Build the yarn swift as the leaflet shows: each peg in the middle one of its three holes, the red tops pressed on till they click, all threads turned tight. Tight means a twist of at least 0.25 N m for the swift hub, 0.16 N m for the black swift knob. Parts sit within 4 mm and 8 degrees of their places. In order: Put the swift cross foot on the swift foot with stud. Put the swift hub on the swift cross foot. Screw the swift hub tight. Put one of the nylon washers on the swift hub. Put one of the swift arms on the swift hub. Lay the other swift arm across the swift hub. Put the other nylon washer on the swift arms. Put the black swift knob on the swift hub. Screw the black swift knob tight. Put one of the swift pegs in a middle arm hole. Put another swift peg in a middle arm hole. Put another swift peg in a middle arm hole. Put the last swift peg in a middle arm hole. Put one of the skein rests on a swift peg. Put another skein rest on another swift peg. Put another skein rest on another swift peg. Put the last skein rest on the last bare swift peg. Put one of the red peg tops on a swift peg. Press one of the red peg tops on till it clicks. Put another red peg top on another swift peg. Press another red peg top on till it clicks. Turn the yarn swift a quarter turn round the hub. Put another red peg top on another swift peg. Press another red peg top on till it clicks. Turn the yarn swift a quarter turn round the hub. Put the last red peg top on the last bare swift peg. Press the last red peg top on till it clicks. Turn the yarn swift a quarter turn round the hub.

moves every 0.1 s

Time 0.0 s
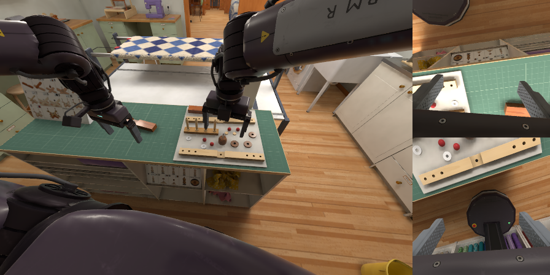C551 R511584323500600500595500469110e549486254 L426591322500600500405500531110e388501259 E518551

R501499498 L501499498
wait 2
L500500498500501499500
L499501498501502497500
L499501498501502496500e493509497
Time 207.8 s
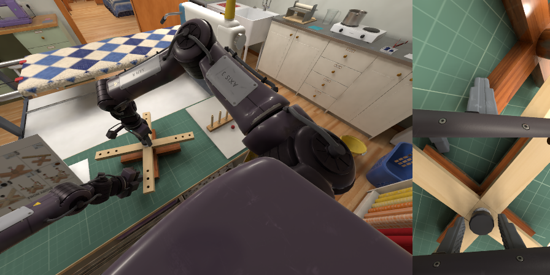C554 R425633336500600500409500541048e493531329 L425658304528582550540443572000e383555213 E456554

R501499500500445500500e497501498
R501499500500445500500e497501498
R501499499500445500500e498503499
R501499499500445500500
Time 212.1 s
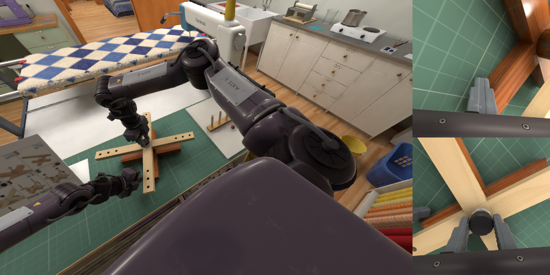C554 R425634336500600500513500599034e496540333 L425658304528582550540443572000e383555213 E456554

hold
R502500499500518500500e497500498
R502500499500533500500e497500498
R502500499500525500500
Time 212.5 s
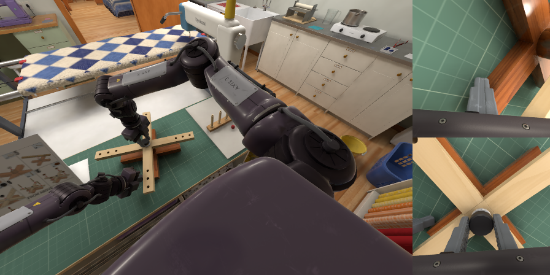C554 R425633336500600500536500593034e496540332 L425658304528582550540443572000e383554213 E456554

hold
hold
hold
R502500499500501500523
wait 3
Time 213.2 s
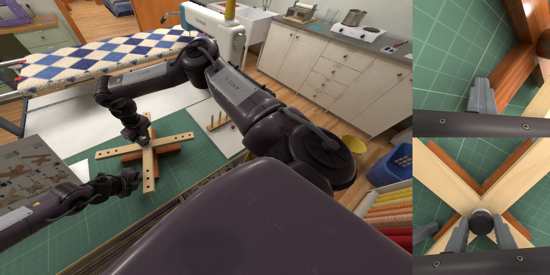C554 R425633336500600500543500590034e496540333 L425658304528582550540443572000e383554213 E456554

hold
hold
hold
hold
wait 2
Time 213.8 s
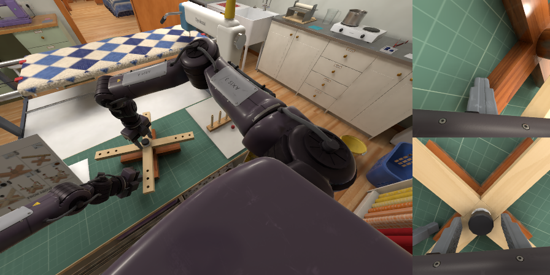C554 R425634336500600500544500590057e496540333 L425658304528582550540443572000e383554213 E456554

R501495499 L501493499
R502489500501500500491 L501485499
R508484503e503487500 L501475500e499484498
R516482506500500500483e510481503 L501467499
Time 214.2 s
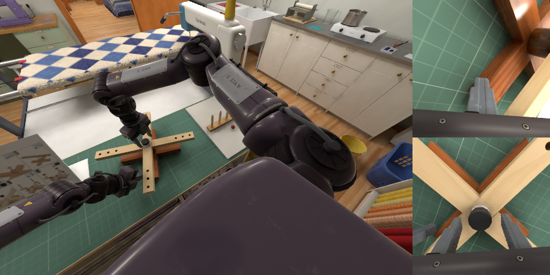C554 R426630337500600501544499590057e497537333 L425652304527582550540443572000e382550212 E456554

R526483512e520483508 L500461498
R536486517500500500474 L499459495498500501500
R543490521 L496461488495500502500
R546494524499500500497 L491465479492500504500
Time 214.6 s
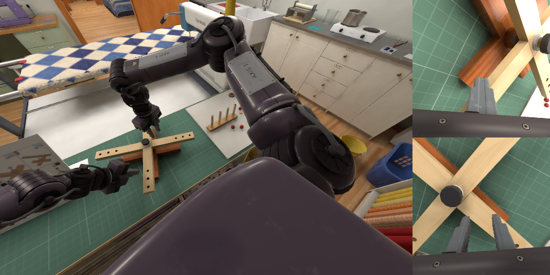C554 R440624344500600501544499590031e511531338 L423635301526584548540446574000e381540206 E456554

R548497525 L484470467488500507500
R548497524 L479473459485499508500e505467488
R548497523e539497504 L477475454483498509500e506468489
R548498524e537498502 L476475452482497509500e507472490
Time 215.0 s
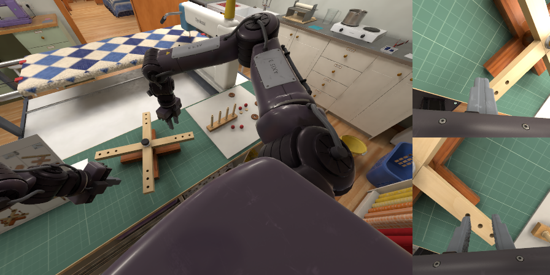C554 R461623355500600500544500590030e530530342 L415623284515594530544467583000e382526198 E456554

R548498524e537501500 L476475451482495509500
R548498524e536503498 L476475451482494508500
R547497524e534502496 L477475452485493506500
R547498524 L477474453489493505500
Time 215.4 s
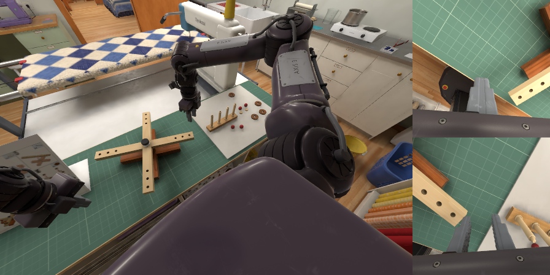C555 R481622367500600500544500590030e548531341 L404611264503600507539492592000e385517191 E456554

R546497523 L477474454493493503500
R544497522 L478476456496493501500
R538498518 L482480463498494500500
R530498514 L486484471499496500500
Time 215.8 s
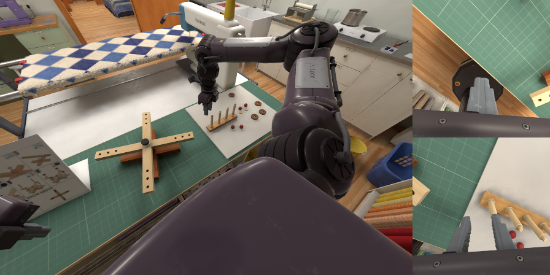C554 R500621377500600500544500590030e561534339 L395601247500600501529499596000e387517174 E456554

R519499510 L490489481499497500500
R510499505 L495495489e503498494
R504499502 L498498495
hold
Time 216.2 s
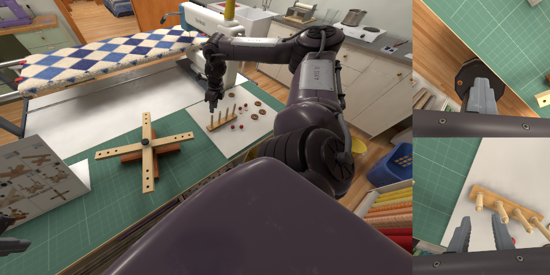C554 R506621380500600500544500590030e563535338 L392598241500600500527500596000e388518168 E456554

hold
R500499498
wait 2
L500500498
R499499498 L499500498
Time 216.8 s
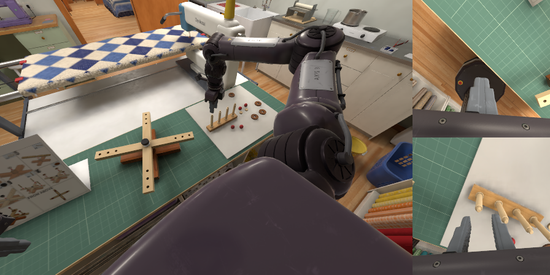C554 R506621380500600500544500590030e564535338 L392598241500600500527500596000e388518168 E456554

hold
L500500498
hold
hold
R500502499
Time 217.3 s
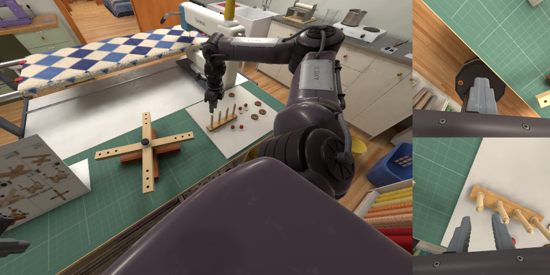C554 R506622380500600500544500590030e563535338 L392598241500600500527500596000e389518168 E456554

R499507498
R498513498
R498517498501499500500
R499521498e493502503
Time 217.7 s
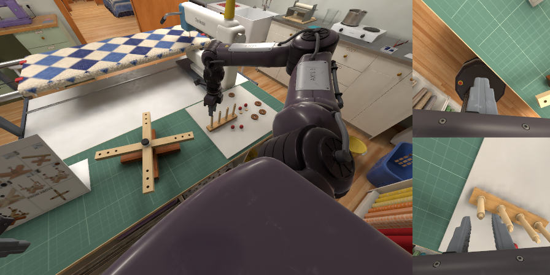C554 R505628380500600500543499590030e562536338 L392598241500600500527500596000e389518168 E456554

R500525498
R500526499
R500527499e494513504
R500523498
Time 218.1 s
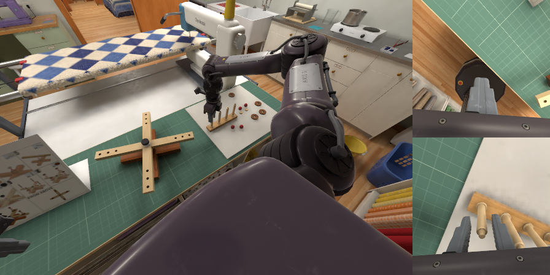C554 R505640380500600500543500590030e560540340 L392598241500600500527500596000e389518168 E456554

R501518499
R500510499e496508502
R500505498e499508501
R501502498500500500500
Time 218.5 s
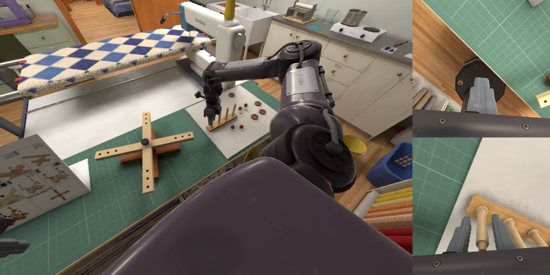C554 R505645379500600500543500590030e559543340 L392598241500600500527500596000e389518168 E456554

hold
hold
R500499499500500500470
hold
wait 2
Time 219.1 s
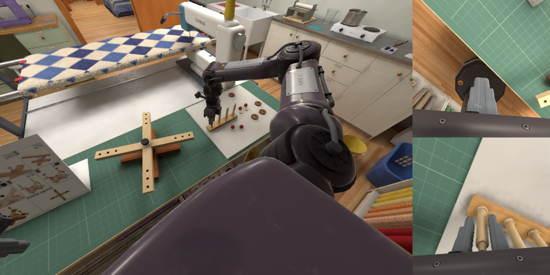C554 R504645379500600500543500590014e559543340 L392598241500600500527500596000e389518168 E456554

hold
hold
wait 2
R500495499
R500490499
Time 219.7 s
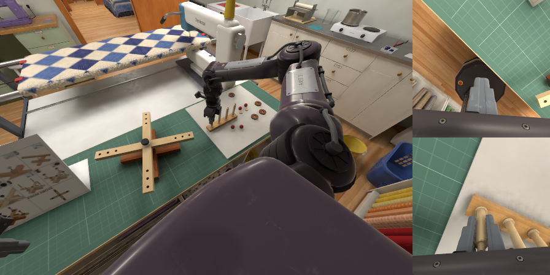C554 R504644379500600500543500590013e559543340 L392598241500600500527500596000e389518168 E456554

R500484499
R499479497
R493475493
R485473488
